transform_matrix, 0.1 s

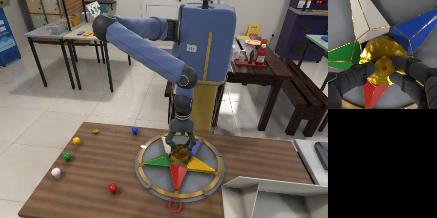R 760 -4 104, 0 1 -100, -29 96 0, 25, tips 0 -23 177, 15 25 178, -15 23 178. Base. Camera 1482 83 830, -80 -19 -57, -24 97 1
matrix: -0.956 -0.295 0.005 0.760 -0.295 0.956 0.007 -0.004 -0.006 0.005 -1.000 0.104; gripper: 0.025; thumb: 0.000 -0.023 0.177; index: 0.015 0.025 0.178; middle: -0.015 0.023 0.178
base: 0.000 0.000 0.000

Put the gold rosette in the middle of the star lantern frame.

matrix: -0.956 -0.294 0.007 0.762 -0.294 0.956 0.008 -0.005 -0.009 0.005 -1.000 0.100; gripper: 0.010; thumb: 0.000 -0.010 0.172; index: 0.015 0.014 0.175; middle: -0.015 0.013 0.175
base: 0.000 0.000 -0.001
